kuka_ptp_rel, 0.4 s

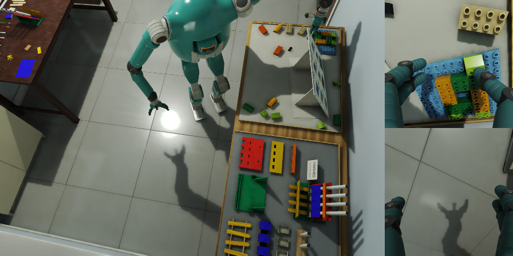R joints 8 44 -59 59 -150 17 131, 73 -418 340, 0 -1 -100, 1 100 -1, 126, tips 0 -75 146, 12 74 147, -12 74 147. L joints 91 134 -116 95 -58 53 95, 194 668 844, 7 -7 -100, -67 74 -10, 68, tips 0 45 147, 12 -40 147, -12 -40 146. Torso joints 426. Base. Camera 1200 -300 2304, -41 4 -91, 31 94 -10

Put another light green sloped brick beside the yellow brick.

R: PTP_REL {A1 -0.04, A2 -0.03, A3 0.05, A4 0.02, A5 -0.07, A6 0.08, A7 0.02}
L: PTP_REL {A1 -0.37, A2 0.46, A3 1.09, A4 0.09, A5 -0.02, A6 0.91, A7 0.10}
L: GRIP(64.8)
L: SET_thumb({thumb_x 0.0, thumb_y -2.8, thumb_z -0.9})
